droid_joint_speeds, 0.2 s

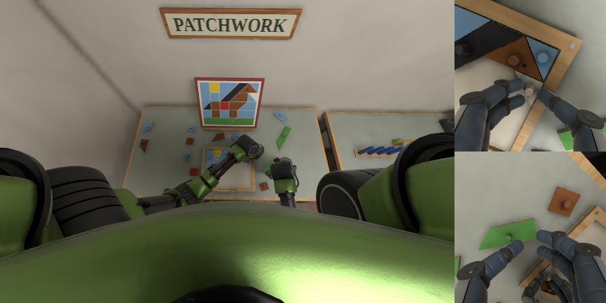R joints -2 -39 133 -28 -69 -119, 273 -250 885, 6 10 -99, -61 79 5, 16, tips 0 -17 145, 12 16 147, -12 15 146. L joints -50 5 92 15 -66 151, 362 -141 839, -2 11 -99, 23 -97 -11, 15, tips 0 17 145, 12 -16 147, -12 -13 146. Torso joints 695. Base. Head -2 69. Camera 87 -3 1674, 36 -1 -93, -4 -100 0

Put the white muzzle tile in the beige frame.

[-0.84, -0.14, 0.00, -0.26, -0.05, 0.93, 0.88, 0.000, 0.000, 0.000, 0.000, 0.000, 0.000, 0.000, 0.000, 0.000, 0.05, 0.08, 0.17, 0.01, -0.45, 0.07, 0.87, 0.000, -0.008, 0.004, 0.000, 0.002, -0.005, 0.000, 0.000, 0.000, 0.000, 0.000, 0.000, 0.00, 0.00, 0.00]
